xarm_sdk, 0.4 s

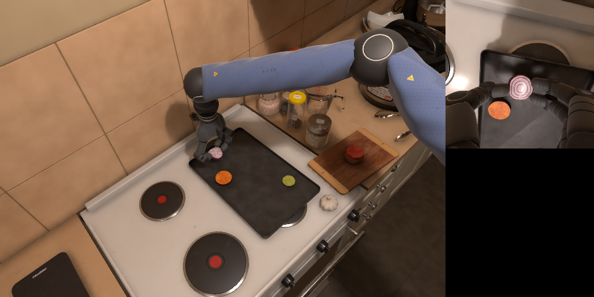R 984 -164 957, 0 0 -100, 8 -100 1, 36, tips 0 -30 159, 15 29 160, -15 29 161. Base. Camera 371 253 1836, 52 -39 -76, -68 -73 -10
arm.set_servo_cartesian([984.2, -163.8, 957.1, 179.7, -0.1, 4.7])
arm.set_gripper_position(201)
arm.move_thumb(0.0, -29.7, 158.7)
arm.move_index(15.2, 28.7, 160.3)
arm.move_middle(-15.2, 28.8, 160.5)
base.move(0.0, 0.0, 0.0)

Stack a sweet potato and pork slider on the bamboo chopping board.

arm.set_servo_cartesian([976.3, -171.6, 963.7, 179.7, 0.1, 3.7])
arm.set_gripper_position(180)
arm.move_thumb(0.0, -27.7, 157.7)
arm.move_index(15.2, 27.0, 159.4)
arm.move_middle(-15.2, 26.7, 160.0)
